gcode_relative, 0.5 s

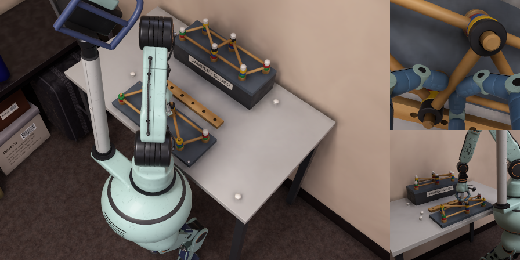R 228 230 79, 0 -1 -100, 18 98 -1, 6, tips 0 -16 132, 6 6 130, -6 6 130. Base. Camera -475 -614 1576, 40 38 -83, 68 -74 -1

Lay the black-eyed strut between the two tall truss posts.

G91 G1 X-0.1 Y-0.1 Z10.6 A0.0 B0.0 C0.0 S48.3
M100 (thumb) 0.0 -24.7 4.7
M100 (index) 26.3 13.3 5.3
M100 (middle) -28.4 15.4 5.4
